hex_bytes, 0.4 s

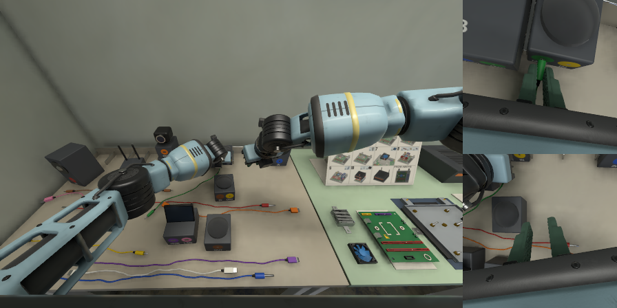R 79 383 408, -14 88 46, 96 0 29, 24. L -58 542 578, 1 82 57, 100 0 0, 10. Base. Head 0 40. Camera 589, 0 64 77, 100 0 0

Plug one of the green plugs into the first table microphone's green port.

800800800800800800C8A82C7EF80E80381A7EEFFF800800800800800
